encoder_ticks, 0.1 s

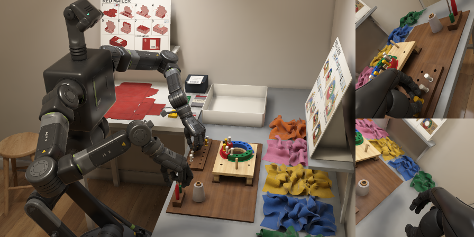R joints 34 67 -22 114 64 -75 22, 456 -351 210, 0 0 -100, 98 18 0, 30, tips 15 24 124, 23 69 126, 6 69 125, -10 40 66, -21 39 59. L joints 65 51 -91 118 39 -50 46, 410 121 54, 0 0 -100, -81 58 0, 9, tips 15 -35 124, 23 -59 125, 6 -59 125, -10 -41 66, -21 -39 60. Torso joints 331. Base. Camera 767 -1459 1039, -23 86 -46, 97 23 -5
2437,2815,1795,3348,2772,1198,2295,30,15,24,124,23,69,126,6,69,125,-10,40,66,-21,39,59,2786,2630,1010,3394,2492,1478,2570,9,15,-35,124,23,-59,125,6,-59,125,-10,-41,66,-21,-39,60,331,0,0,2048

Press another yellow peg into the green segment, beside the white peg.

2437,2815,1795,3348,2772,1198,2295,29,15,24,124,23,69,126,6,69,125,-10,40,66,-22,39,59,2786,2631,1010,3395,2491,1478,2570,5,15,-34,124,23,-55,125,6,-58,125,-10,-41,66,-21,-39,60,331,0,0,2048
